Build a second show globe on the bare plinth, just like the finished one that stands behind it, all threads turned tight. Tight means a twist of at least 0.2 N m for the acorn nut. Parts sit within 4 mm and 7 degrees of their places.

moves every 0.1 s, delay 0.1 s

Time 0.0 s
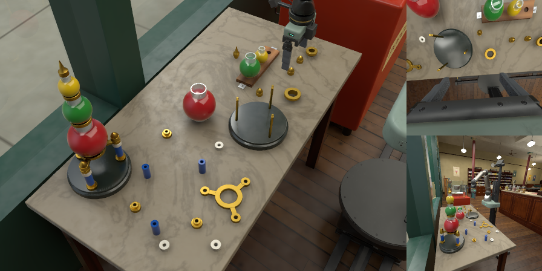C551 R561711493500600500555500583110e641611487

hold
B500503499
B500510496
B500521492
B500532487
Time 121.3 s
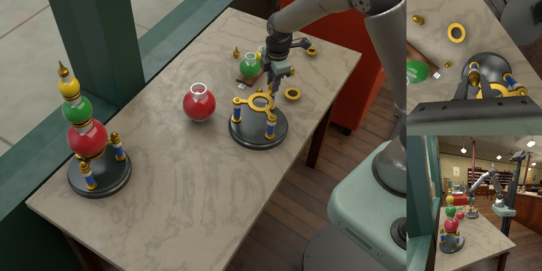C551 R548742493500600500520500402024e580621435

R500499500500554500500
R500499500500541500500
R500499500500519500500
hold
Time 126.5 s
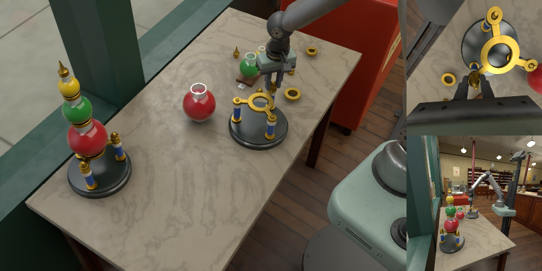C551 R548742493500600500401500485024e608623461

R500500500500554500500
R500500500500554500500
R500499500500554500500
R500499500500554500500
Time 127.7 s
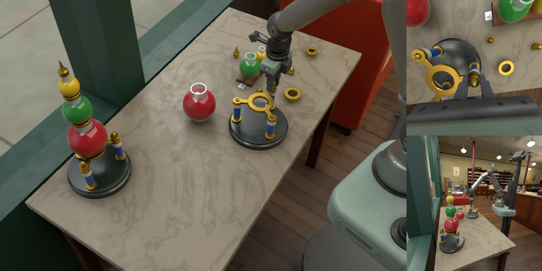C551 R548742493500600500569500572024e593620446

R500499500500554500500
R500499500500554500500
R500499500500554500500
R500499500500554500500
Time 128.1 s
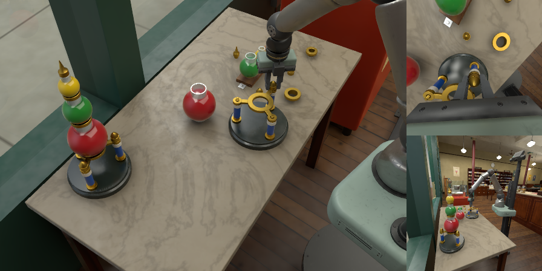C551 R548742493500600500600500498024e588620442

R500499500500554500500
R500499500500554500500
R500499500500554500500
R500499500500553500500
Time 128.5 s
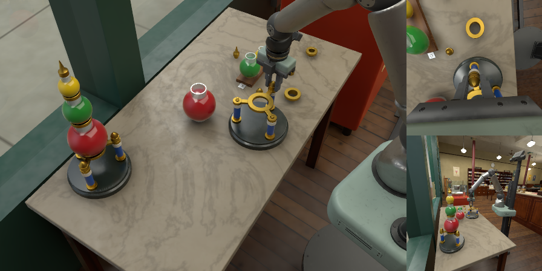C551 R548742493500600500566500425024e583621437

R500499500500553500500
R500499500500554500500
R500499500500554500500e490503491
R500499500500550500500
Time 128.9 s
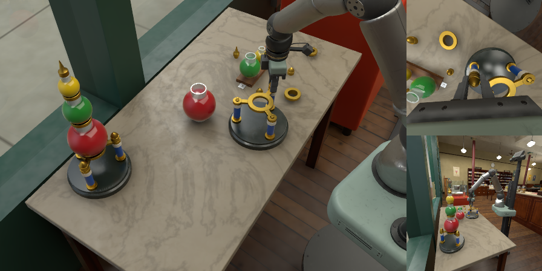C551 R548742493500600500490500401024e577622433

R500499500500531500500
R500498500500511500500
hold
hold
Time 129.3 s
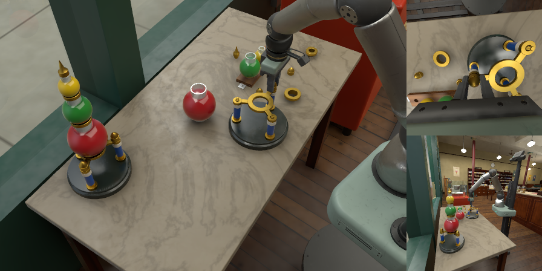C551 R548742493500600500444500417024e575623430

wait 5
R500498500500500500510
hold
R500498500
hold
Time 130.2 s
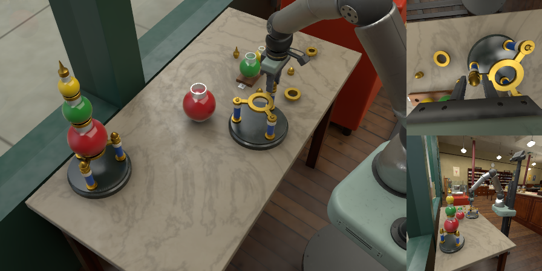C551 R548741493500600500444500417034e575623430

R500500500500488500500
R500501500500466500500
R501500500500452500500
R501500500500448500500
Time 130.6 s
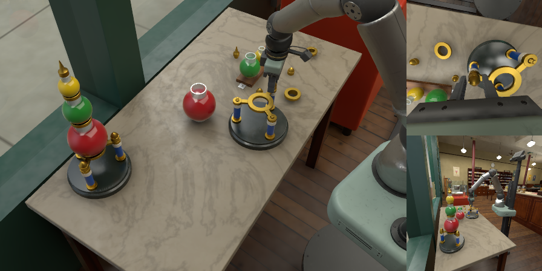C551 R548741493500600500475500403034e576622432

R500500500500447500500
R500500500500447500500
R500500500500448500500
R500500500500448500500
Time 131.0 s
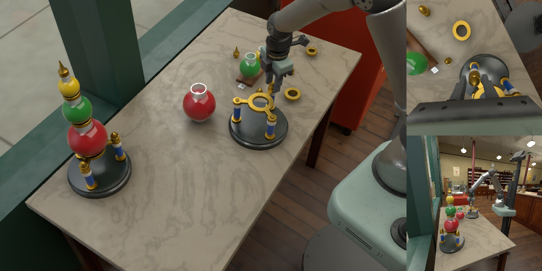C551 R548741493500600500553500415034e582621436

R500500500500447500500
R500500500500447500500
R500500500500448500500
R500500500500448500500
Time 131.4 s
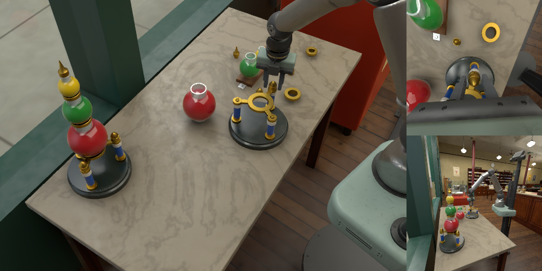C551 R548741493500600500598500479034e587620440

R500500500500447500500
R500500500500447500500
R500500500500447500500
R500500500500447499500
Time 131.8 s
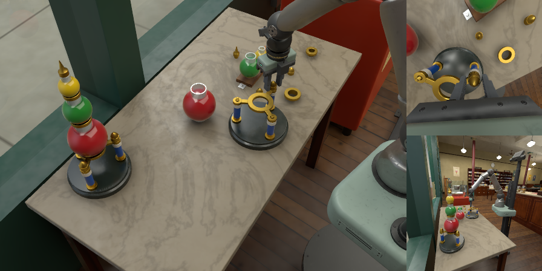C551 R548741493499600500582500557034e592619445

R500500500500448499500
R500500499500448500500
R500500500500448500500
R500500500500447500500
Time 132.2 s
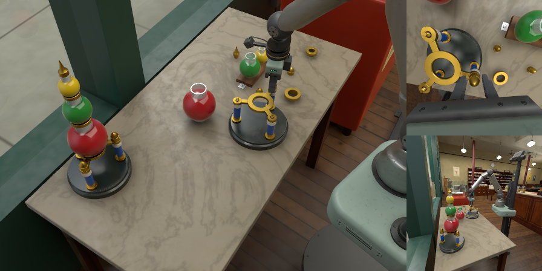C551 R548741493500600500516500599034e596620449

R500500500499447500500
R500500500500448500500
R500500500500448500500
R500500499500447500500
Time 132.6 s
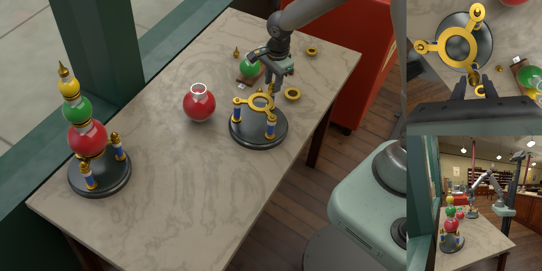C551 R548741493500600500440500580034e601621453

R500500500500447500500
R500500500500447500500
R500500501500448500500
R500500500500448500500
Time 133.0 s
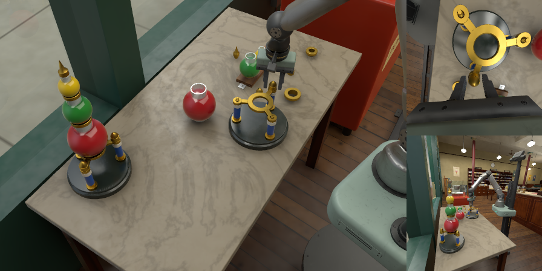C551 R548741493500600500401500511034e605622458

R500500500500455500500
R500501500500469500500
R500501500499483500500
hold
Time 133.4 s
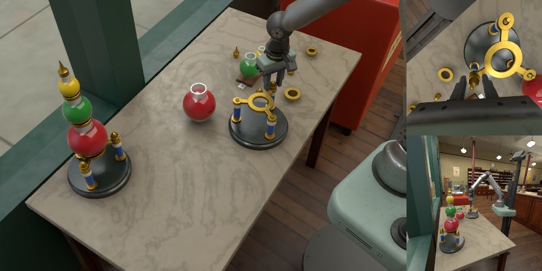C551 R548742493500600500411501455034e610624463

hold
hold
R500500500500500500466
hold
hold
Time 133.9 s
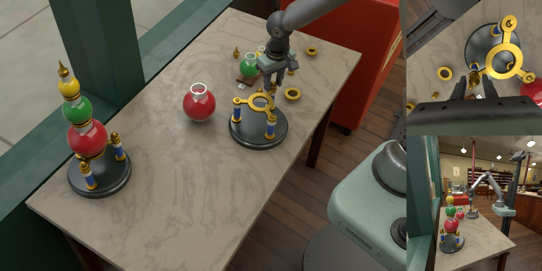C551 R548741493500600500412500452032e610625464

hold
R500500500500512500500
R500500500500532500500
R500500500500546500500
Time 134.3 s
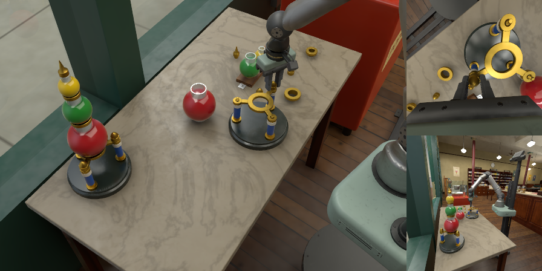C551 R548741493500600500409500459024e610624463

R500500500501550500500
R500500500501551500500
R500500500500551500500
R500500500500550500500
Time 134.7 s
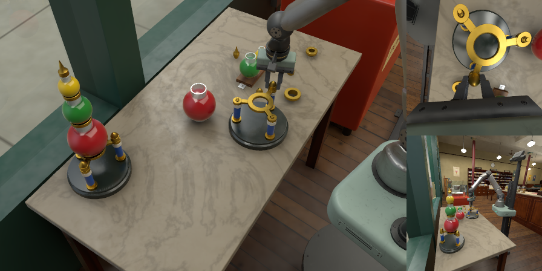C551 R548741493500600500405500531024e605622458

R500500500500550500500
R500500500500551500500
R500500500500551500500
R500500500500550500500
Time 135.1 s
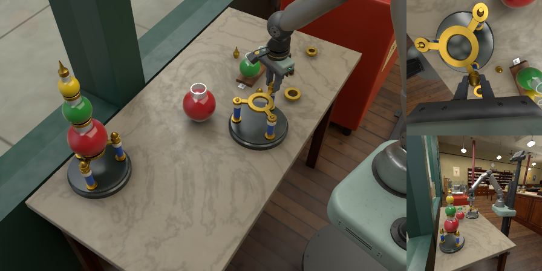C551 R548742493500600500454500589024e600620453

R500500500500550500500
R500500500500551500500
R500500500500551500500
R500500500500550500500
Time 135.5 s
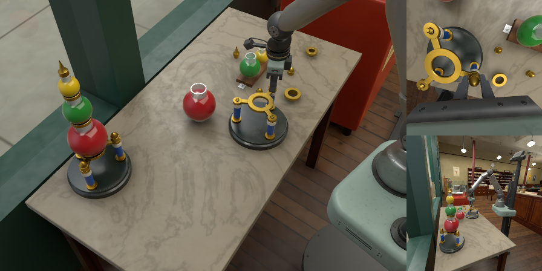C551 R548742493500600500529500596024e596620449

R500500500500550500500
R500500500500551500500
R500500500500551500500
R500500500500550500500
